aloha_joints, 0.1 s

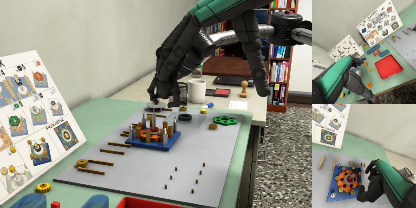R joints 126 59 -109 112 -118 76 -89, 596 -248 105, 6 10 -99, 85 -53 -1, 25, tips 16 19 107, 16 74 109, 7 44 74, -10 41 63, -22 39 58. L joints 116 82 -53 126 93 -100 43, 423 293 307, 0 0 -100, -100 0 0, 96, tips 15 12 123, 21 -106 124, 4 -106 125, -13 -107 122, -28 -104 102. Torso joints 130. Base. Camera 401 732 408, 21 -94 -28, -98 -22 1
[2.033, 1.431, -0.930, 2.202, 1.623, -1.748, 0.756, 1.00, 0.015, 0.012, 0.123, 0.021, -0.106, 0.124, 0.004, -0.106, 0.125, -0.013, -0.107, 0.122, -0.028, -0.104, 0.102, 2.206, 1.036, -1.899, 1.949, -2.057, 1.329, -1.552, 0.26, 0.016, 0.019, 0.107, 0.016, 0.074, 0.109, 0.007, 0.044, 0.074, -0.010, 0.041, 0.063, -0.022, 0.039, 0.058, 0.130, 0.000, 0.000, 0.000]

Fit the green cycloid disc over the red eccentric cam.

[2.033, 1.431, -0.930, 2.202, 1.623, -1.749, 0.756, 1.00, 0.015, 0.012, 0.123, 0.021, -0.106, 0.124, 0.004, -0.106, 0.125, -0.013, -0.107, 0.122, -0.028, -0.104, 0.102, 2.220, 1.165, -1.914, 2.053, -2.083, 1.420, -1.501, 0.47, 0.015, 0.004, 0.123, 0.015, 0.092, 0.126, 0.007, 0.044, 0.074, -0.010, 0.041, 0.065, -0.022, 0.039, 0.059, 0.130, 0.000, 0.000, 0.000]
